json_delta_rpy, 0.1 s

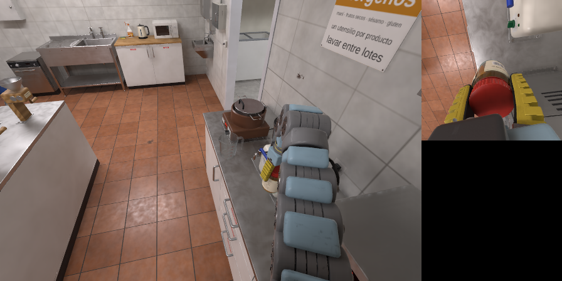R 490 511 347, 0 1 -100, 96 27 1, 66. Base. Camera 225 84 898, 5 75 -65, 100 -6 0

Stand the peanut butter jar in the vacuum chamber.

{"arm": {"grip": 0.62}, "base": {"forward": 3.8, "left": -23.6, "turn_left": 0.7}}
